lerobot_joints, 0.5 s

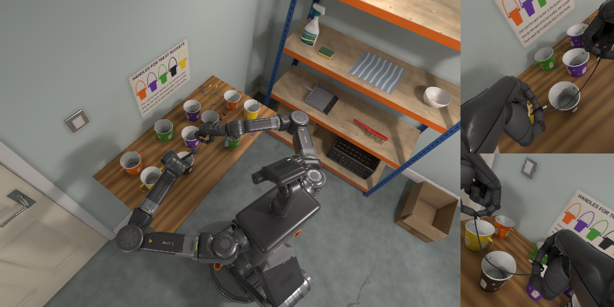R joints 86 39 -84 107 52 -42 52, 534 -8 1035, 21 35 -91, 78 50 37, 0, tips 18 36 106, 19 54 108, 6 45 63, -11 43 56, -22 42 51. L joints 89 52 -77 117 62 -76 71, 486 154 1033, 0 -19 -98, -100 0 0, 0, tips 18 -36 107, 19 -54 109, 6 -45 63, -10 -43 56, -22 -42 51. Torso joints 298. Base. Camera -107 375 2143, 38 -36 -85, -60 -80 7
{"right_j1.pos": 86.5, "right_j2.pos": 38.9, "right_j3.pos": -83.9, "right_j4.pos": 107.2, "right_j5.pos": 52.5, "right_j6.pos": -41.9, "right_j7.pos": 51.5, "right_grip.pos": 0, "right_thumb_x.pos": 17.9, "right_thumb_y.pos": 35.6, "right_thumb_z.pos": 106.5, "right_index_x.pos": 19.1, "right_index_y.pos": 53.7, "right_index_z.pos": 108.4, "right_middle_x.pos": 6.3, "right_middle_y.pos": 44.7, "right_middle_z.pos": 63.0, "right_ring_x.pos": -10.5, "right_ring_y.pos": 43.3, "right_ring_z.pos": 55.7, "right_little_x.pos": -22.3, "right_little_y.pos": 42.0, "right_little_z.pos": 50.6, "left_j1.pos": 88.8, "left_j2.pos": 51.7, "left_j3.pos": -77.4, "left_j4.pos": 117.5, "left_j5.pos": 62.4, "left_j6.pos": -75.8, "left_j7.pos": 70.9, "left_grip.pos": 0, "left_thumb_x.pos": 18.1, "left_thumb_y.pos": -35.6, "left_thumb_z.pos": 106.8, "left_index_x.pos": 19.2, "left_index_y.pos": -53.7, "left_index_z.pos": 108.9, "left_middle_x.pos": 6.5, "left_middle_y.pos": -44.9, "left_middle_z.pos": 63.1, "left_ring_x.pos": -9.9, "left_ring_y.pos": -42.9, "left_ring_z.pos": 55.8, "left_little_x.pos": -21.8, "left_little_y.pos": -41.5, "left_little_z.pos": 50.9, "t1.pos": 298.4, "forward.pos": 0.0, "left.pos": 0.0, "turn_left.pos": 0.0}

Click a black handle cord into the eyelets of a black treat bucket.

{"right_j1.pos": 81.6, "right_j2.pos": 38.2, "right_j3.pos": -83.1, "right_j4.pos": 108.9, "right_j5.pos": 42.3, "right_j6.pos": -44.5, "right_j7.pos": 59.2, "right_grip.pos": 0, "right_thumb_x.pos": 18.9, "right_thumb_y.pos": 48.6, "right_thumb_z.pos": 100.3, "right_index_x.pos": 22.2, "right_index_y.pos": 38.8, "right_index_z.pos": 96.4, "right_middle_x.pos": 6.3, "right_middle_y.pos": 44.5, "right_middle_z.pos": 63.1, "right_ring_x.pos": -10.7, "right_ring_y.pos": 43.5, "right_ring_z.pos": 55.6, "right_little_x.pos": -22.0, "right_little_y.pos": 42.0, "right_little_z.pos": 50.5, "left_j1.pos": 86.4, "left_j2.pos": 52.4, "left_j3.pos": -80.1, "left_j4.pos": 118.4, "left_j5.pos": 58.2, "left_j6.pos": -73.3, "left_j7.pos": 74.1, "left_grip.pos": 0, "left_thumb_x.pos": 19.7, "left_thumb_y.pos": -49.0, "left_thumb_z.pos": 100.1, "left_index_x.pos": 21.8, "left_index_y.pos": -38.9, "left_index_z.pos": 97.9, "left_middle_x.pos": 6.5, "left_middle_y.pos": -44.4, "left_middle_z.pos": 63.4, "left_ring_x.pos": -10.1, "left_ring_y.pos": -42.3, "left_ring_z.pos": 56.1, "left_little_x.pos": -21.5, "left_little_y.pos": -41.5, "left_little_z.pos": 51.0, "t1.pos": 299.6, "forward.pos": -0.1, "left.pos": 0.0, "turn_left.pos": 0.0}
